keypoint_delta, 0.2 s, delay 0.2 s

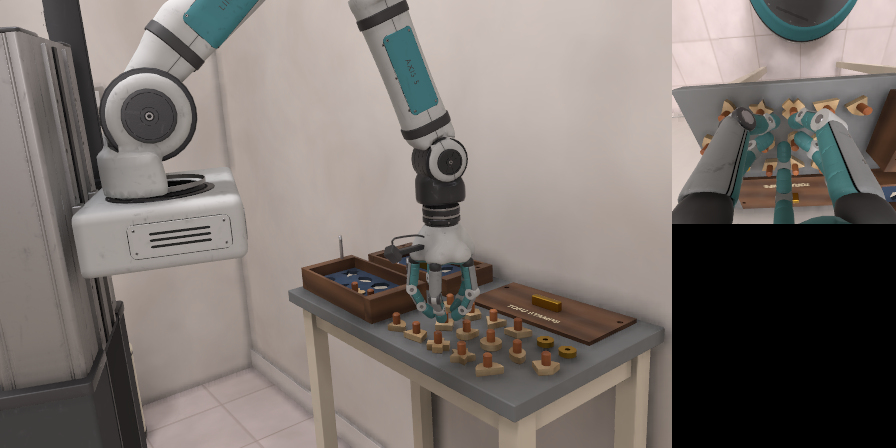R 150 387 931, 0 100 1, 41 0 91, 26, tips 0 -21 147, 20 -6 147, 13 17 147, -12 17 146, -20 -7 146. Base. Camera 463, -2 24 97, 100 8 0

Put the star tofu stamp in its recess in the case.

R520525466501501505500501495t500500500i500500500m501500500r500500500l500500500 B500500500
